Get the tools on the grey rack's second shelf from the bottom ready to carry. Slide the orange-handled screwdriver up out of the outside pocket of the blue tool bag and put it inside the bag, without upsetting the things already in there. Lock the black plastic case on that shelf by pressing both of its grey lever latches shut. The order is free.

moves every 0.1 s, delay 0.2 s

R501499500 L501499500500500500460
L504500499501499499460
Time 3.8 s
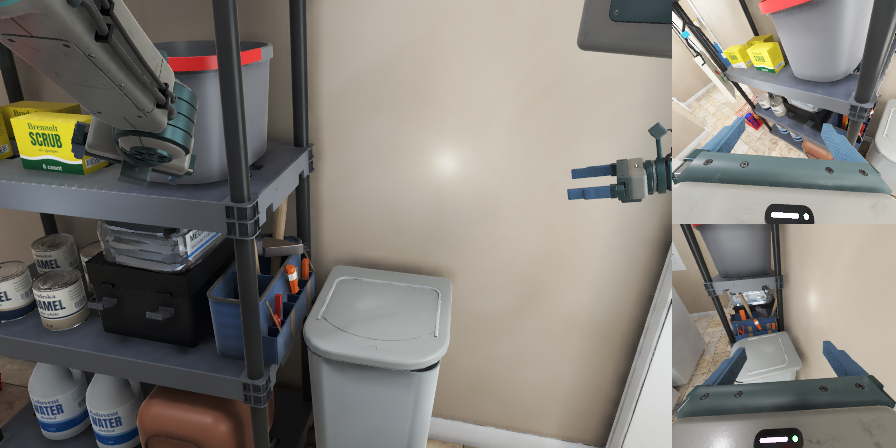C525 R621592492415527544545496589110e724542406 L429557417451545574586538534110e460479303

L509503499504498498460
L517507502508497497500
L524511507511495495460
L531515512513494494469
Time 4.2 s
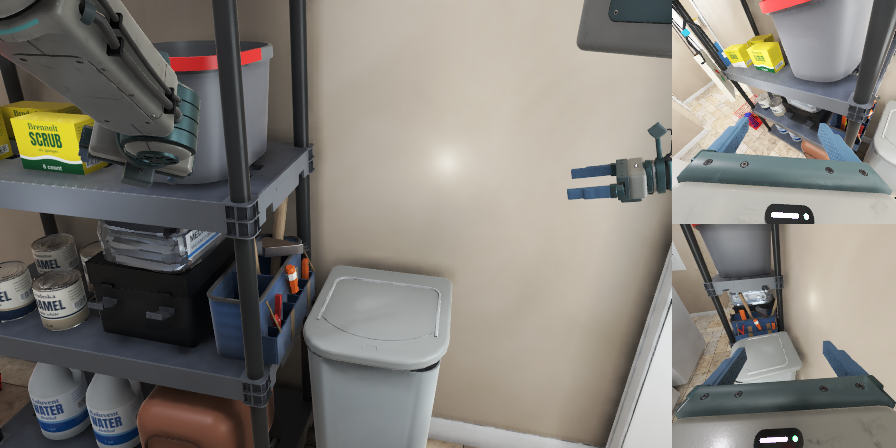C525 R621592493415527544545496589110e724542406 L431558417450544575586536536089e462483301

L535519517514492493500
L538523522514491492500
L541527527513490491500
L543530531512489490500
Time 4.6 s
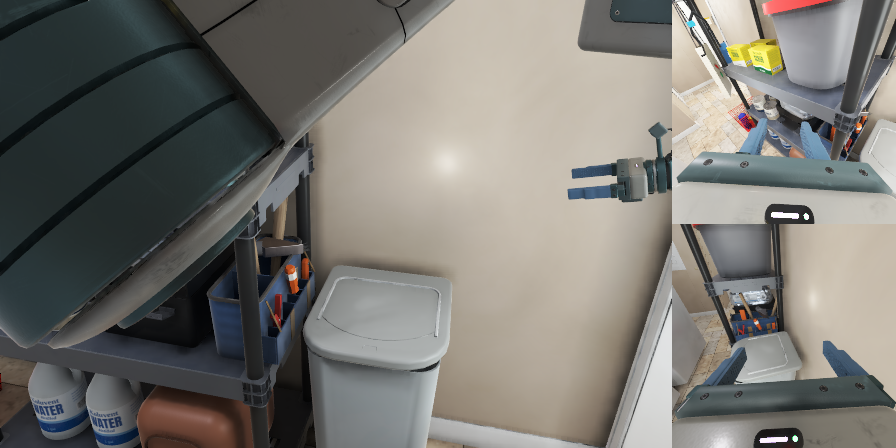C525 R621592492415527544545496589110e724542406 L440564420447537577585524547048e480516292

L544532534511488489500
L543533536509488489500
L542534538507488488500
L540535539505488488500
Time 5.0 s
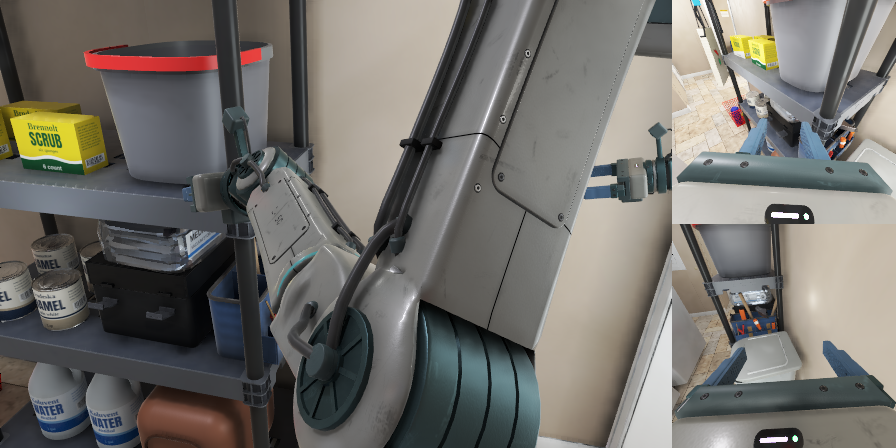C525 R621592492415527544545496589110e724542406 L453574430441533574580508560048e510550302

L539535541503489487500
L537535543502490487500
L535534544501491486500
L532534546501492486500
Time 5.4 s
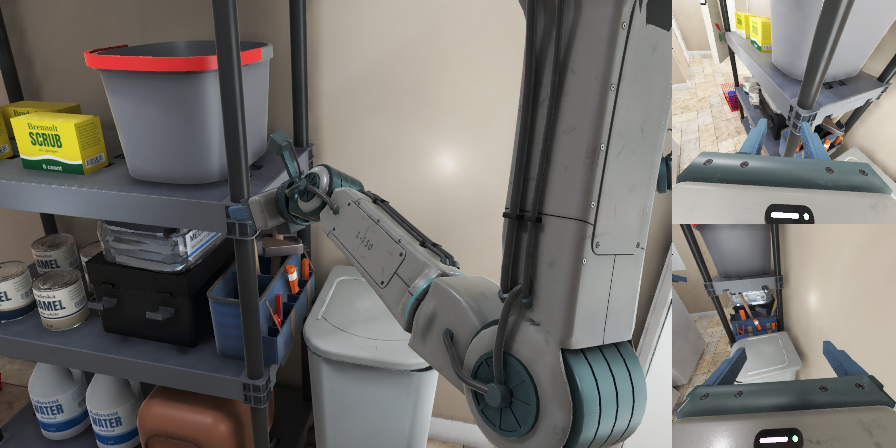C525 R622592492415527544545496589110e724542406 L466585443436537568571494570048e539569323

L528533548500493487500
L524533551499494487500
L519532553499495487500
L515532555498496487500
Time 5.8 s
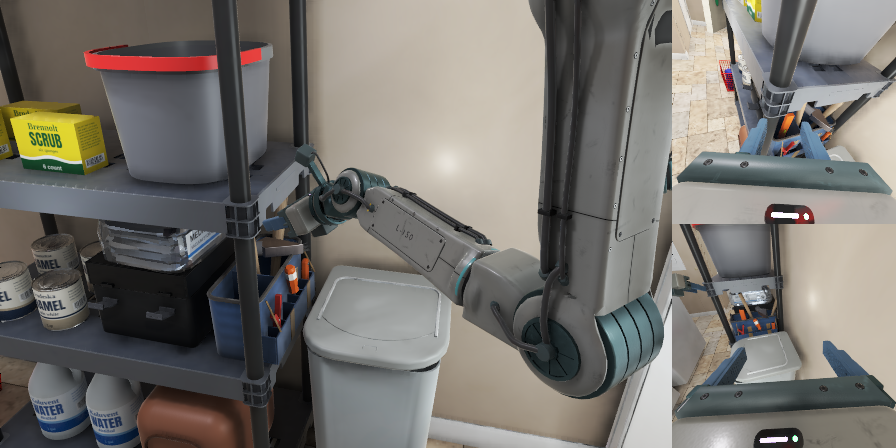C525 R622592493415527544545496589110e724542406 L475595457436545562563485576048e557573345

L510531556498497488500
L506530556498497489500
L503527555498497490500
L501525552497498490500
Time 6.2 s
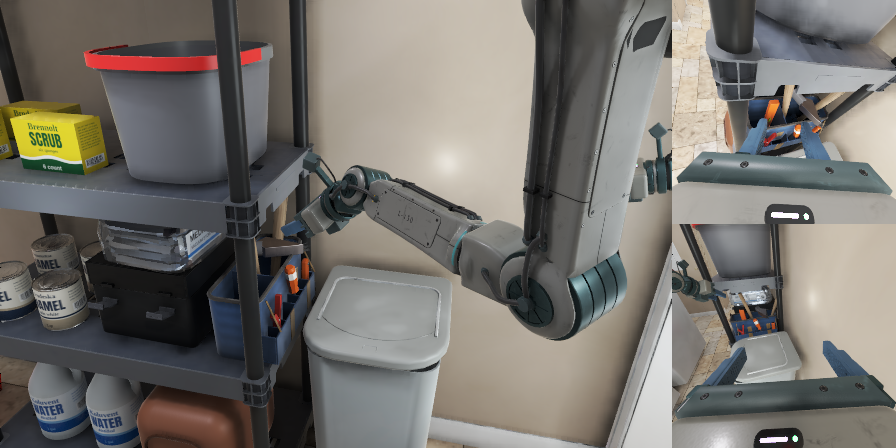C525 R622592493415527544545496589110e724542406 L480608477440556558556477580048e560573365

L499521547497498491500
L499518542498498493500
L499515535498499494500
L499512529498499495500
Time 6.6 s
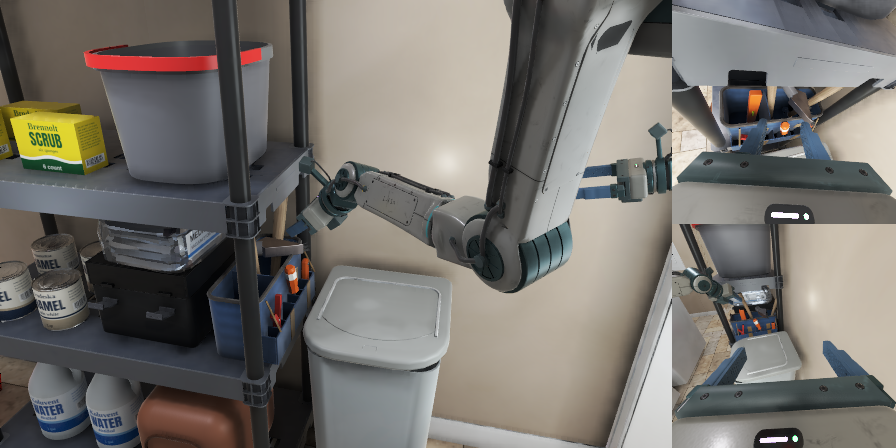C525 R622592493415527544545496589110e724542406 L481616494445563554551474582048e554570383

L499508522499499496500
L499505515499499497500
L500502509
hold
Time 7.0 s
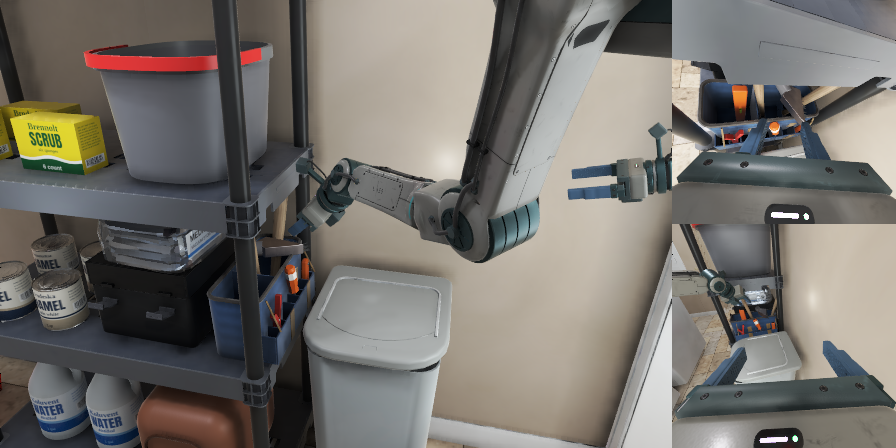C525 R622592493415527544545496589110e724542406 L480621504448567552548473583048e548567395

hold
L499499499
hold
hold
R500501498 L500501498
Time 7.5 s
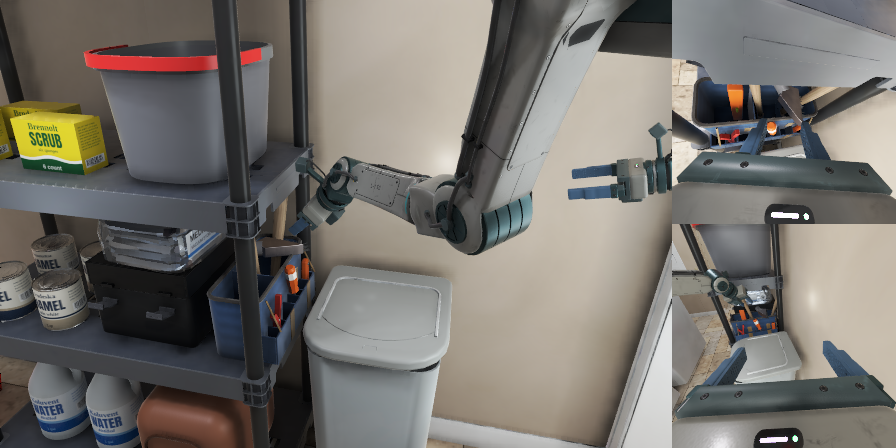C525 R622592493415527544545496589110e724542406 L480621506448568552548473584048e547566397

R500506498e500507500 L500506498e500507500
R500514498e500516500 L500514498e500515500
R500522499e499524500 L500523499e499523500
R500529499e497530499 L500530499e498526501
R499531499e496531499 L500531500e498527501
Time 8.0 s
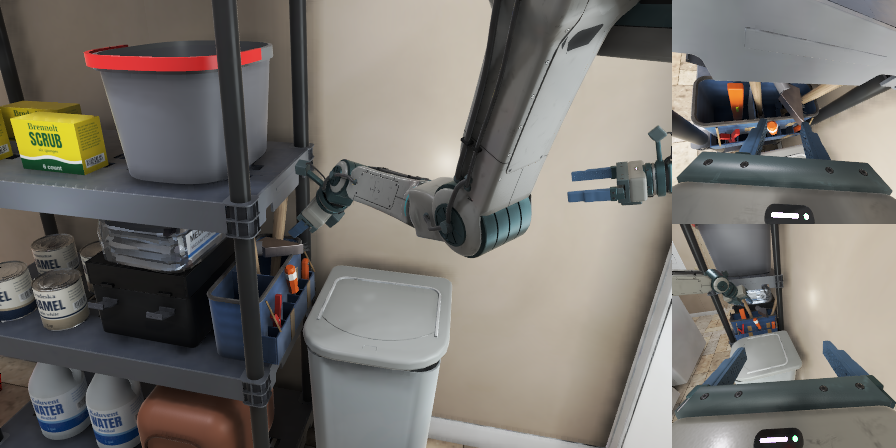C525 R622594492415527544545496589110e724544405 L480623506448568552548473584048e547567397

R499529499e498530499 L499529499e499528500
R499527499e499529500 L499527499e499528500
R500527498e499529500 L500527499e499528500
R500527498e500528500 L500527499e500528500
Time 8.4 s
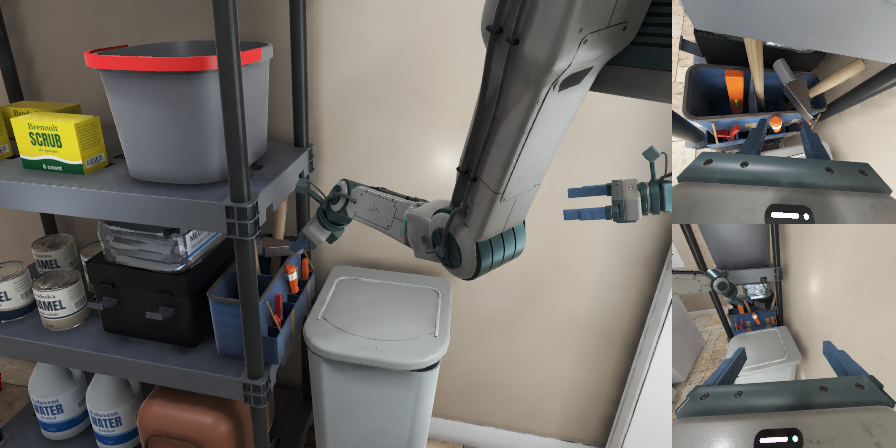C525 R622604493415527544545496589110e723554405 L480633506448568552548473584048e546576397

R500527499e500528500 L500527499e500528500
R500526499e500528501 L500526499e500528500
R500524499e502526502 L500524499e500528500
R500518499e504522503 L500518499e501527499
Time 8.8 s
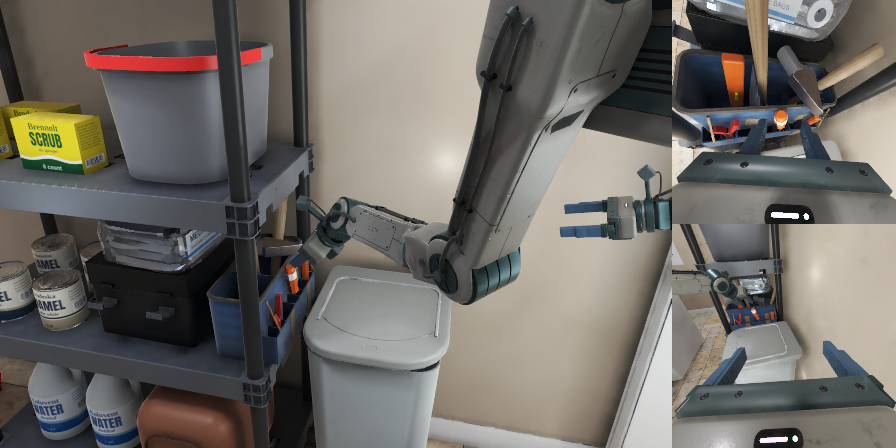C525 R622614492415527544545496589110e723563405 L480643506448568552548473584048e546585398

L500510499
hold
hold
hold
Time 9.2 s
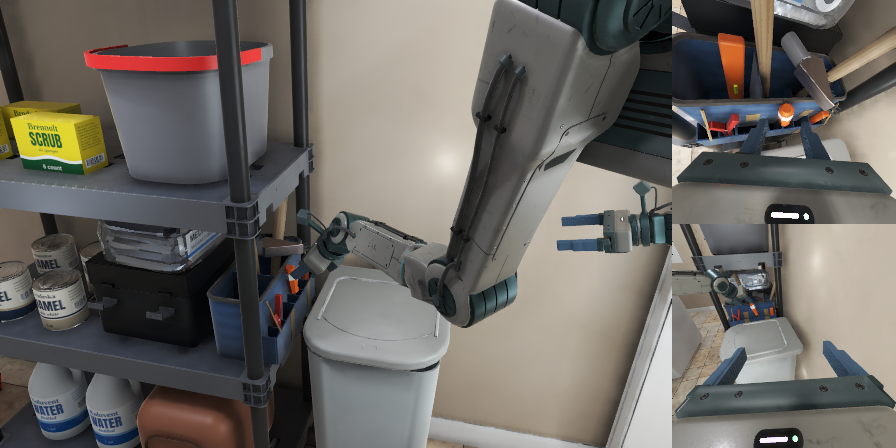C525 R622620493414527544545496589110e724571405 L480649506448568552548473584048e547594397

L498503503501494498500
L495507509501488497500
L492512514501483497500
L488515516501482498500
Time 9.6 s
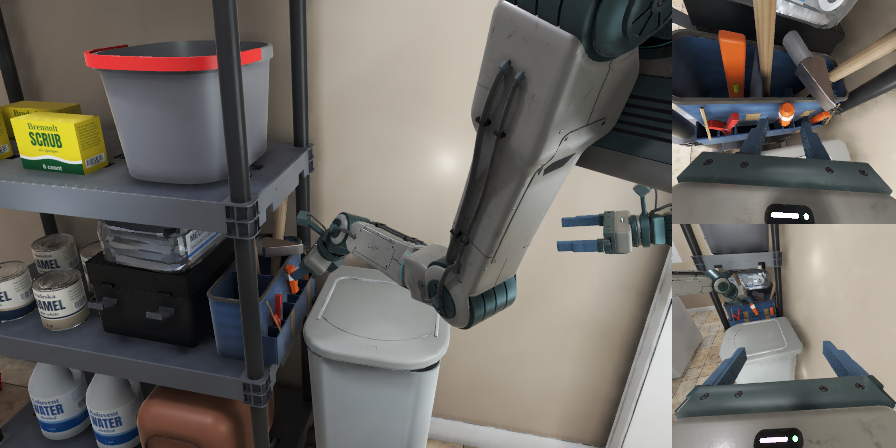C525 R622620492414527544545496589110e724571406 L480650507447568550545472585048e546594398

L486516515501484499500
L485515512501488500500
L488512508500493500500
L491508505
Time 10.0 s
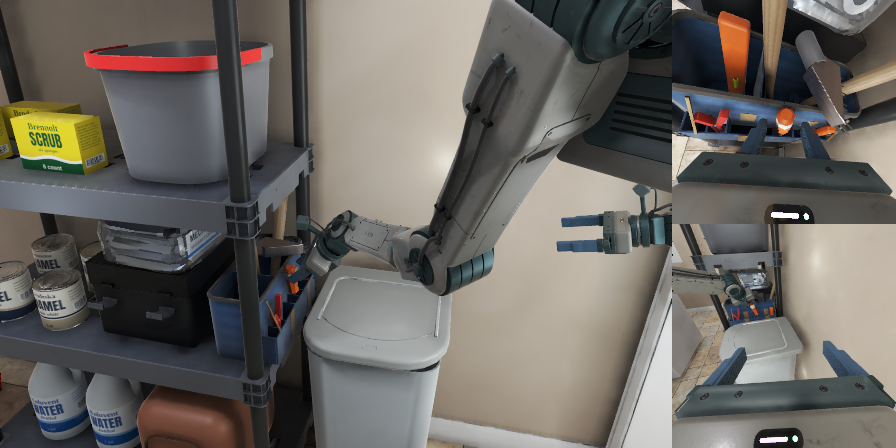C525 R622621493415527544545496589110e724571406 L476656512440569540527470592048e541588409

L495504502
hold
hold
L499499499
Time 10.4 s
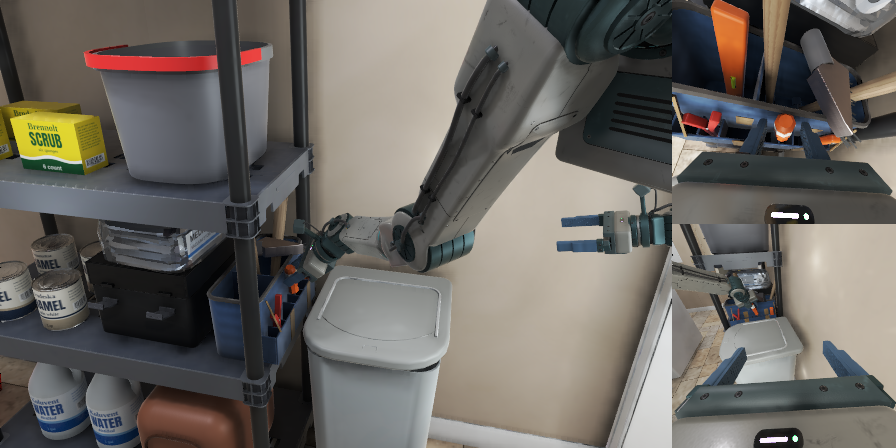C525 R622621493415527544545496589110e724571405 L474659514438569537523471593048e536583416

hold
L499499499500500500460
L500499499500500500460
L500499499500500500460
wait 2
L500498499501500500464
